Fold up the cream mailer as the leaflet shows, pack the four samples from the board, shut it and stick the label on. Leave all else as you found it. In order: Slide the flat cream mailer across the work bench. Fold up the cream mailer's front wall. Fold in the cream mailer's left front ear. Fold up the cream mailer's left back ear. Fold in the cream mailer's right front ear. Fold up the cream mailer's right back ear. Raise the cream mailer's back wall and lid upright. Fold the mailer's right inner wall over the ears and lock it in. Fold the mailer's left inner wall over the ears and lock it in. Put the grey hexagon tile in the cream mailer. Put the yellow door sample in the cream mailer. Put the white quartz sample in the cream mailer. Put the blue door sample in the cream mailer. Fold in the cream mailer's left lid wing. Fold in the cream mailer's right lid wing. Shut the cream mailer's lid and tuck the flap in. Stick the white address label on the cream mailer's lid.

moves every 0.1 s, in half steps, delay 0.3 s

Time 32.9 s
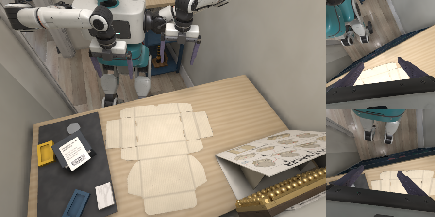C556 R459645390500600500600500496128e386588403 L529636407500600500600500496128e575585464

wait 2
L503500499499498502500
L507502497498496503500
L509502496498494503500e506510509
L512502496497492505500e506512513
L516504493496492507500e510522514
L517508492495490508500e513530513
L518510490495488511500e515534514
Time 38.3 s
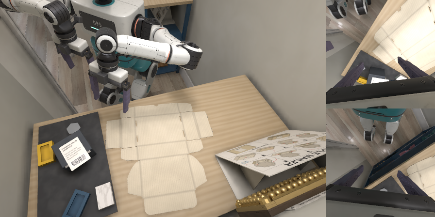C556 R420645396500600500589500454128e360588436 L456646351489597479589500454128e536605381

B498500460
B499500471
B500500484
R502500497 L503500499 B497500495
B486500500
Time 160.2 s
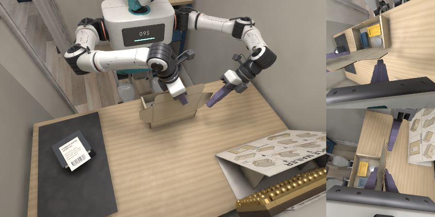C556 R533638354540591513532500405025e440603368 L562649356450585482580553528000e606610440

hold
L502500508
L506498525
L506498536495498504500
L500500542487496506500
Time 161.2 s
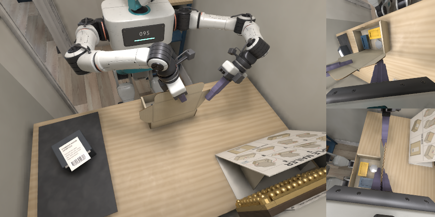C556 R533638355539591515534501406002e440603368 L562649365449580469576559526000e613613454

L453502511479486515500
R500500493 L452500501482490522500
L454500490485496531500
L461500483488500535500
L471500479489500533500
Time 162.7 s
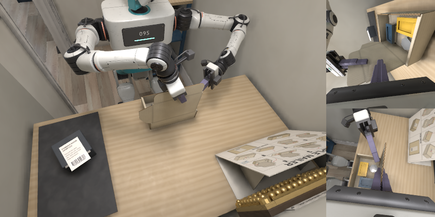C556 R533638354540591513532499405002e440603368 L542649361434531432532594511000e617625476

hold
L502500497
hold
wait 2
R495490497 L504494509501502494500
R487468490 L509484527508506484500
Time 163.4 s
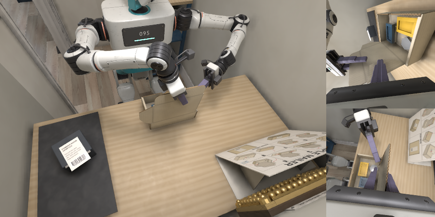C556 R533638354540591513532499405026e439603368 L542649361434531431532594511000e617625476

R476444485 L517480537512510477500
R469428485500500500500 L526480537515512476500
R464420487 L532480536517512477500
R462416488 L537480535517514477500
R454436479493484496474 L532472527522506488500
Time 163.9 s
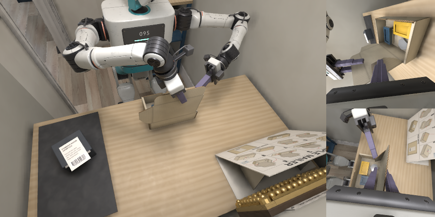C556 R530631353540591513532499405026e439599369 L545646366435541436543589514000e618622478

R440472465482456491500 L522454514527490505500
R426498452473438486500 L511450505535476519540
R424506448470432484500 L508464503544464528540
R426514452467432484500 L506474501549458531540
R431526455467432484500 L504478500552454530540
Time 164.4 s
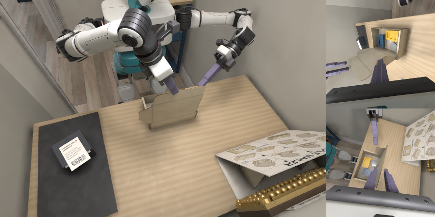C556 R518613347541590513546492411026e435592371 L553638374438560449553580529000e617618477

R442546461467432484500 L503478499552454530540e496474481
R455564470466434483500 L501478498550454529529
R471578479466434483500 L500476496549452528500
R482584487466434483500 L500476496549450528500
R499592497471444486500e463558498 L499478494550450526500
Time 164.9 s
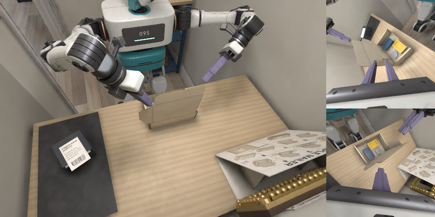C556 R498619334547587515585461463000e421601367 L555629374440566454511563577039e616612472

R522598514480462490500 L495478492550450526500
R526578519489480495500 L495478490548448525500
R514536511495492497500 L494482487547448522500
R503504502498498499500 L491482488547448522500e484464476
R500498500 L490482486547446522500
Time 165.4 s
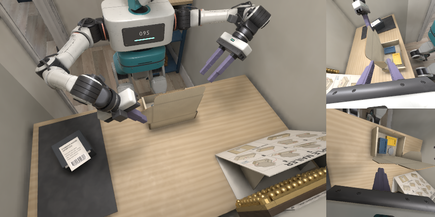C556 R496644332550585517582447523000e410617366 L554623373443572460459518590048e614605465

L491482485546444521500
L491484485544444520500
L490484486544444520500
L490484486545444519500
L490484486543444518500e473462476
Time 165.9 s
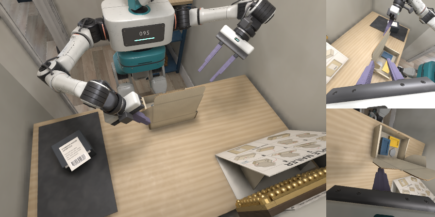C556 R498648334550585516580447527000e410620366 L552618369446577466422470555048e610596458

L488484485543442518500e472462480
R500500500 L488486485544440516500
L486490484543440515500
L485490483541440514500
L483492485542440512500
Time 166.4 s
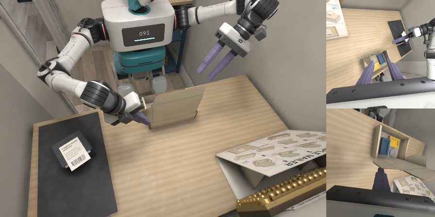C556 R498648334550585516580447527000e410620366 L549613365449581471417445490048e603587451

L481496486540440511500
L481498486540438511500
L482500487540438511500e462472481
L482502487539438510500
L480504487538436507500
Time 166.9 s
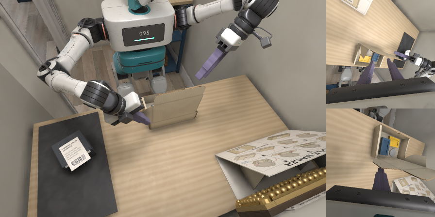C556 R498648333550585516580447527000e410620366 L545611361454586478449454427048e594579444

L480506487538436507500
L471506482532442506500
L459510475526452504500
L462510478518468502500
L481506488509486501500
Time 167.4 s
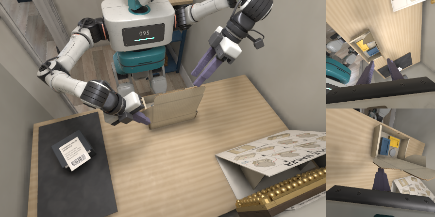C556 R498648334550585516580447527000e410620366 L539612357458589484506486401048e583572438

hold
hold
hold
hold
hold
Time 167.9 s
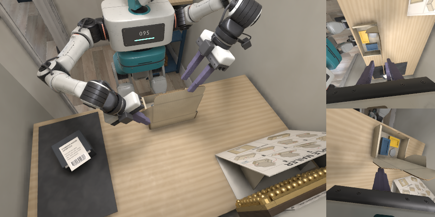C556 R498648334550585516580447527000e410620366 L532613353460591487532500405048e576571433

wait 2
L486530492500502500500
L471562482500504500477
L467576482500504500500
L465574488
L466572490
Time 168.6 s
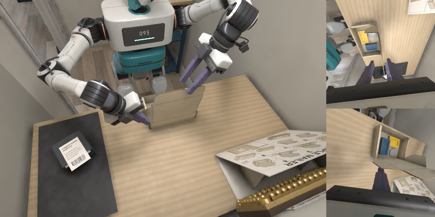C556 R498648334550585516580447527000e410620366 L530618352460591487530500405048e576572432

L469568493
L483542494
hold
hold
L499498502500500500475
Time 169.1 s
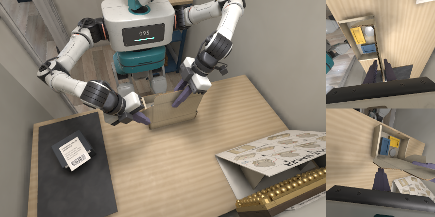C556 R498648333550585516580447527000e410620366 L521638349460591488529500404025e577577427

hold
L500500500
hold
hold
hold
R497500501
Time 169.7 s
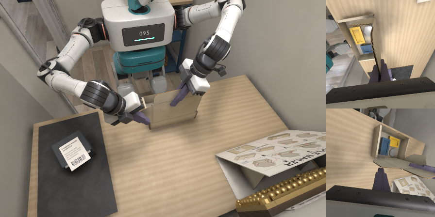C556 R498648334550585516580447527000e410620366 L521638349460591488529500404002e577577427

R482500510500504500500
R468502520499506497500
R468502529496508491500
R476500535491510485500
R487500539486514482500
R495500542482518479500
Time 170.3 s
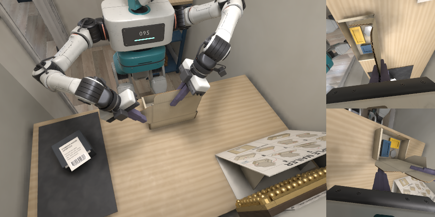C556 R493649337552584514580446525000e404622367 L521638349460591488529500404002e576577427

R506502544483518478500
R516502543485516479500
R526502537489514476500
R535500531495512474500
R539500524503506469500
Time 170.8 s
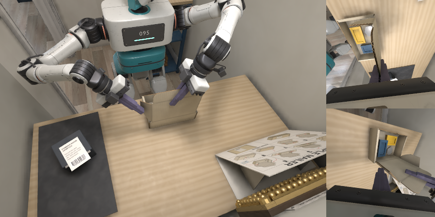C556 R492649347568572491572434521000e383628377 L521638350459591489527501404002e576578426

R543500515510500466500
R541500507511500464500
R537500497508502468500
R533500492507502474500e503520502
R530500486505504477500 Le495492504
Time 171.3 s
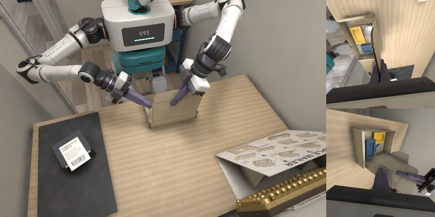C556 R502649353585551484553417516000e375634383 L521638349459591489528501404002e576578426

R524500484503504483500
R518500486502504489500
R512500489
hold
hold
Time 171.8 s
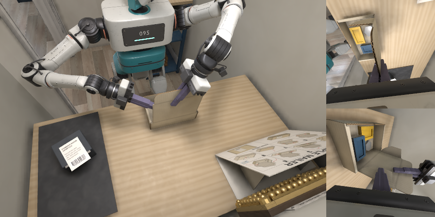C556 R509648350593531483533406510000e375640385 L522638349460591488529500404002e576577427

hold
L499500502500500500524
hold
hold
hold
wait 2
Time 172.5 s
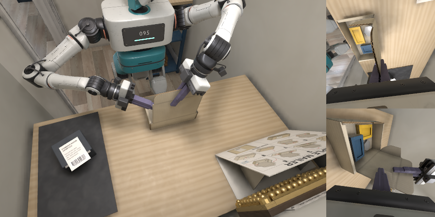C556 R510648349594531483532406510000e376641384 L522638349460591487529499404002e576577427

R492496505499498506500 L507488500
R481486516496496518500 L518468502
R467478519495492527500 L528444504
R459476517498490529500 L534428507
R453480511501488529500 L536420511
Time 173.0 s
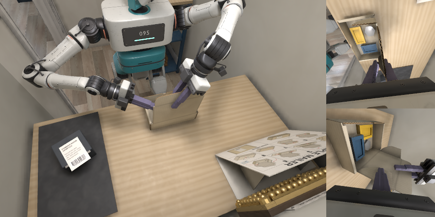C556 R509648350593532483534407511000e376641384 L522637349460591488529500404026e576577427

R449482506502486527500 L536416513
R455460500504484524500 L538434512494516499500
R466420498506484520500 L533470511480544497500
R493394493508486517500 L532498508470562495500
R526394485508486517500 L531504510467568496500
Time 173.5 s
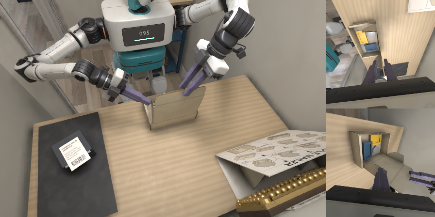C556 R497642353583555491556419516000e375631383 L531617351460591487529500404026e576573431

R556408478508486517500 L531502510465568495500
R579424479509488515500 L531502510465568495500e529516514
R598450486509488515500 L531502510464568494500
R613482497508488517500 L531502510464566494500
R616504504507490516500 L530502509465562495500
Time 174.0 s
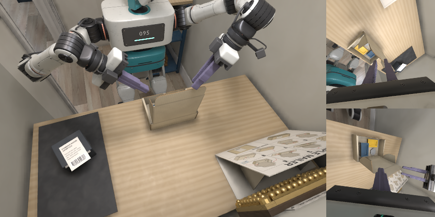C556 R499617350572569507567428520000e396616370 L540614354456589487475473407026e584577433

R608510504506490513500 L528500508467558496500
R592510503505492510500 L525500509465556495500
R554508501503496507500 L527502510464560494500
L531502510462564493500
L530502509460564492500
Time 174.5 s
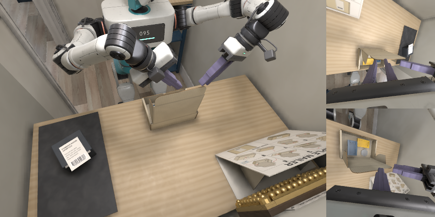C556 R528611350559577522574437523000e435600368 L549614356451586485428451451026e591582436

L530502509459562493540
R503502499 L532504508459562493540e517518511
L531510507458562492540e517516511
L526514504458564492540
L524518503458562492533
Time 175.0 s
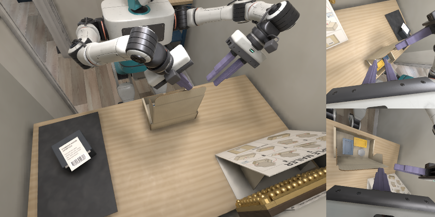C556 R534612350556579525576439523000e444598371 L557614359447583484415450519026e597589438

L522524499456560491500
L517526496456560491500
L513530494456560491500
L511530493453560492500
L509530494453560492500
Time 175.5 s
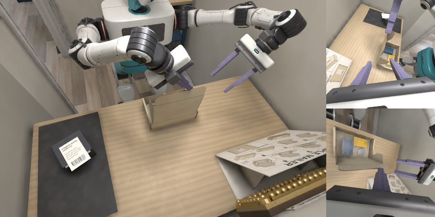C556 R534612350557579524576439523000e444598371 L564619360443580482443477579079e602596440

L509530494454560490500
L510530492453558489500
L510532492451558491500e507524504
L507532493451558491500e505522503
L503530492450556490500
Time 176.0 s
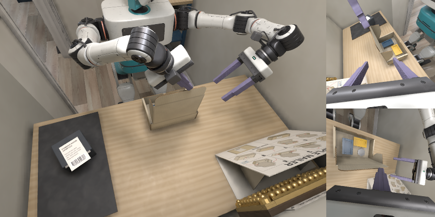C556 R534612350557579524576439523000e444598371 L567627358439577482497520598093e605604440

L499530490450556490500
L496530491450556490500
L490528489450554490500
L480530487451550491500
L454544479466534493500
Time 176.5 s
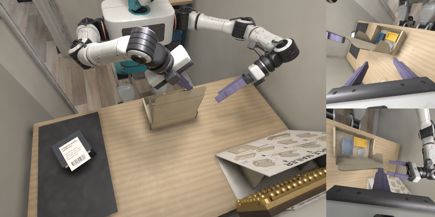C556 R534612350557579524576439523000e444598371 L569636356435573481547559565093e606611440

L430560468483516497500
L413568462494506499500e485524474
L407570461
L404572461
L413566465
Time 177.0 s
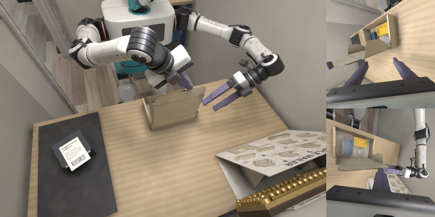C556 R534612350557579524576439523000e444598371 L559647351432571480568571519093e606620437

L451538481
L487510494
hold
hold
hold
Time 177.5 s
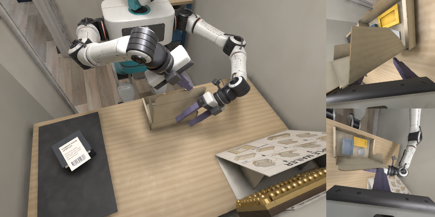C556 R534612349557579524576439523000e444598371 L536664342432571480568571518093e599626428

R501502498
R503514495500498500500
R505526496
R499522513500498500500
R490512534
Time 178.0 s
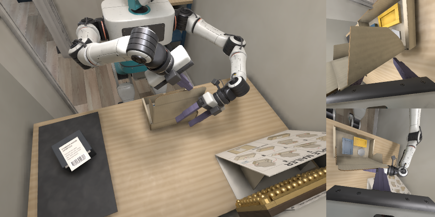C556 R535612349557579524575439523000e444598371 L536664342432571480568571519093e599626428

R486508541
R487512536
R490516527e474510493
R492520521e480508495
R494526517
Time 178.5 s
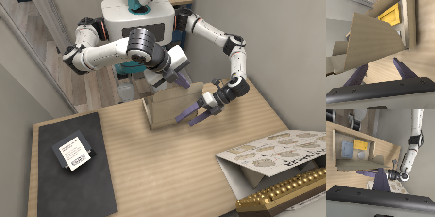C556 R533616356557578525575438524000e439602368 L537664342432571479568571519093e599626428

R495536516
R495546516
R496558514
R497570508
R498564503
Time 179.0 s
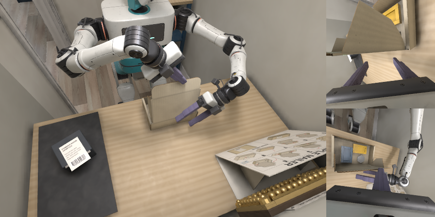C556 R531618363558577525574437524000e432605367 L536664342432571479568571518093e599626428

R498540503
R500530500
hold
hold
R500506500
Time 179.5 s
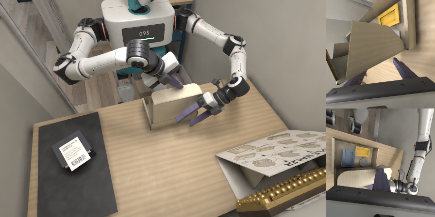C556 R530630365557578525575438524000e428612365 L537664342432571479568571519093e599626428

hold
hold
R504506512499502497500 L496500514496502500500
R505508529496504495500 L491498530492506497500
R499514539494506494500 L490496539489510495500
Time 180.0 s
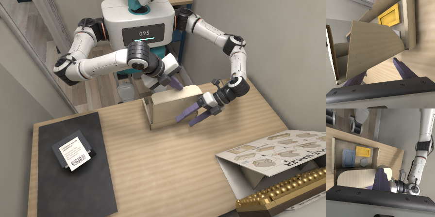C556 R530631365557579525575438524000e427613365 L537664342432571479568571519093e599626428

R491522541494508491500 L487498539486516496500
R487530544495508490500 L488500528484518495500
R486538545495508490500 L489502517483520494500
R486542541494508491500 L492504514483520494500e505500508
R489546533495510492500 L492506514483520494500e505500508
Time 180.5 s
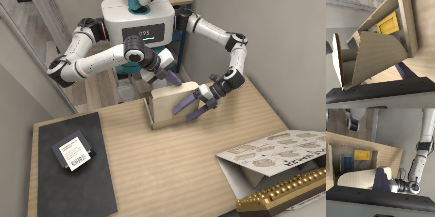C556 R529634374563575518572434524000e421616364 L534663350433571478572570505093e604627434

R490546527495510492500 L492506514483520494500e505502508
R492546521494508494500 L490510513484520495500
R495542516493508496500e482510503 L491512511487518494500e498506499
R496538510494508499500 L492512509487516494500
R498534503493506500500 L493512507489514495500
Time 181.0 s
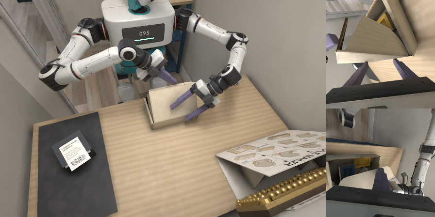C556 R526645384571570509567429522000e410623366 L532664353433570478574564480094e605627437

R498530499494506501500 L496514507493510496500
R500516496 L497512505e498512499
R501506494498502499500 L500508504499504497500
hold
L499506502
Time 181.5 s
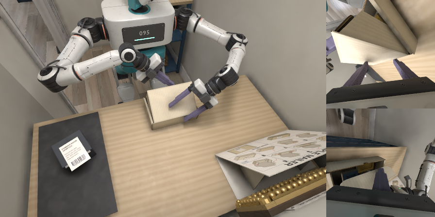C556 R525654387572569502567429522000e407626366 L530665354432570478573559466094e606629437

R501502494
R507514497499502502500 L505512503e497524501
R510528499499504502500 L511518502501502498500e493546500
R509530501 L509522501e493540500
R501528503 L503520502501502498500e494526499
R498526503 L501520503e496518500
